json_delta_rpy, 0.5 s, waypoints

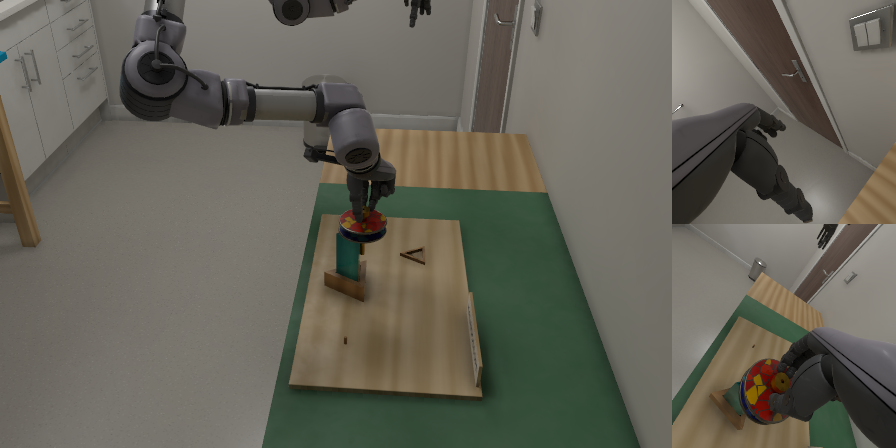R 327 -392 201, 1 -1 -100, 42 91 -1, 31, tips 15 24 124, 22 70 125, 5 70 125, -11 40 66, -27 38 59. L 584 422 336, 7 2 -100, -48 -87 -5, 96, tips 15 12 123, 26 -105 124, 5 -106 125, -16 -106 122, -40 -102 103. Base. Camera 177 -1472 862, 8 84 -54, 100 -9 0

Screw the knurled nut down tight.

{"right": {"position": {"x": 0.2, "y": 1.3, "z": 1.6}, "rotation": {"roll": 0.6, "pitch": 0.3, "yaw": 53.6}, "thumb": {"thumb_x": 0.1, "thumb_y": 0.1, "thumb_z": 0.0}, "index": {"index_x": -0.5, "index_y": 0.1, "index_z": 0.0}, "ring": {"ring_x": 0.0, "ring_y": 0.0, "ring_z": 0.1}, "little": {"little_x": -0.1, "little_y": 0.1, "little_z": -0.2}}, "left": {"position": {"x": 0.1, "y": 0.2, "z": 0.1}, "rotation": {"roll": -0.1, "pitch": 0.0, "yaw": 0.0}}, "base": {"forward": 0.0, "left": -0.1, "turn_left": 0.0}}
